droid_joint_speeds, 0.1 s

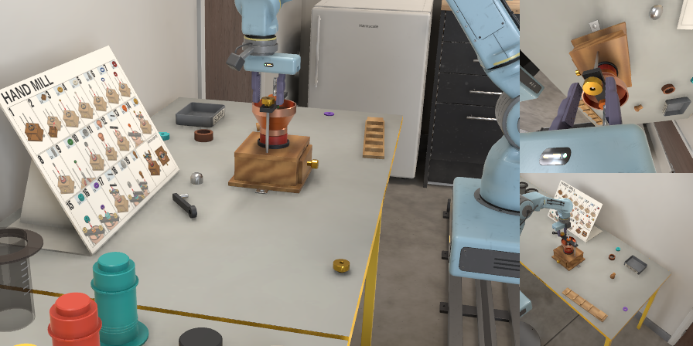R joints -5 28 1 94 -19 68 81, 579 55 948, 0 0 -100, 100 -5 0, 37. Torso joints 427. Base. Camera 230 1432 1312, 23 -91 -35, -97 -25 2

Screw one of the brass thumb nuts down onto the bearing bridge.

[0.26, -0.01, 0.48, 0.03, -0.26, 0.01, -1.71, 0.48, 0.000, 0.000, 0.000, 0.00]
